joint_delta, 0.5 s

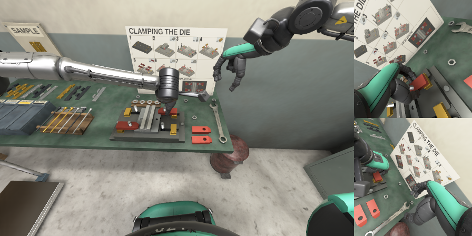R joints 127 71 -104 122 -92 65 -150, 478 -204 203, 0 0 -100, 92 40 0, 52, tips 15 13 124, 23 80 125, 7 80 125, -10 40 66, -21 39 59. L joints 111 21 -108 109 57 -77 84, 496 -5 67, 4 18 -98, -99 14 -1, 25, tips 15 -26 125, 25 -65 126, 6 -66 125, -10 -43 56, -22 -41 51. Torso joints 230. Base. Camera 143 -8 427, 64 -7 -76, -9 -100 1

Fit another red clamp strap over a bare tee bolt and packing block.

R498501498501498498500501t500500500i500500500m500500500l500500500 L516500511504522494497510t500507500i500493500m500493500r500501502l501501501 T502 B500500500
